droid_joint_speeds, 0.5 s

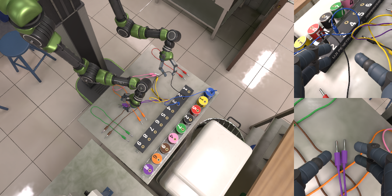R joints -24 20 83 -43 -112 -144, 474 -132 68, -53 -32 -78, -72 66 22, 35, tips 0 -27 146, 12 26 146, -12 26 146. L joints 18 6 105 54 -112 7, 577 194 143, 71 -52 -48, -71 -56 -43, 37, tips 0 27 145, 12 -26 146, -12 -26 146. Torso joints 623. Base. Camera 855 -362 1369, -21 26 -94, 76 65 1

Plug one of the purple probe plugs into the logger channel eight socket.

[-0.10, 0.10, -0.45, -0.04, 0.13, -0.17, 0.72, 0.000, 0.000, 0.000, 0.000, 0.000, 0.000, 0.000, 0.000, 0.000, 0.00, 0.00, 0.00, 0.00, 0.00, 0.00, 0.71, 0.000, 0.000, 0.000, 0.000, 0.000, 0.000, 0.000, 0.000, 0.000, 0.000, 0.000, 0.000, 0.000]
